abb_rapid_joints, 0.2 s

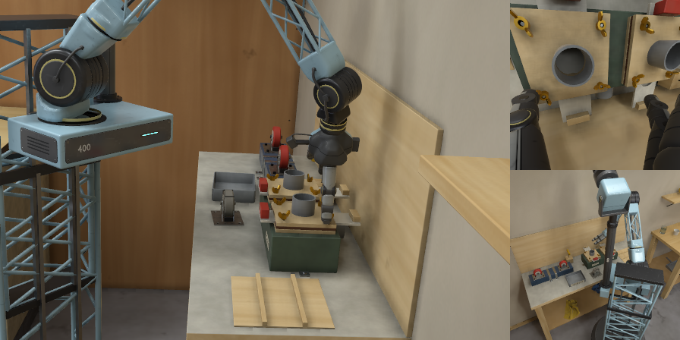R joints -25 36 0 108 29 43 -124, 585 339 169, -18 27 -94, -57 76 33, 152, tips 0 -99 173, 30 125 157, 0 91 178, -30 123 158. Torso joints 660. Camera 1333 -961 672, -57 77 -30, 79 61 6
MoveAbsJ [-24.9,35.8,-0.3,108.5,28.7,42.6,-124.4], vmax, fine, tool0;
g_MoveTo 152.3;
Set_thumb [0.0,-99.1,172.6];
Set_index [30.3,124.9,156.9];
Set_middle [0.0,91.1,178.3];
Set_ring [-30.3,123.4,158.2];
Set_torso [660.3];

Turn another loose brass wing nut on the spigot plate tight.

MoveAbsJ [-24.7,36.0,-0.9,106.9,29.3,44.8,-122.3], vmax, fine, tool0;
g_MoveTo 133.8;
Set_thumb [0.0,-65.7,184.3];
Set_ring [-30.3,125.6,156.0];
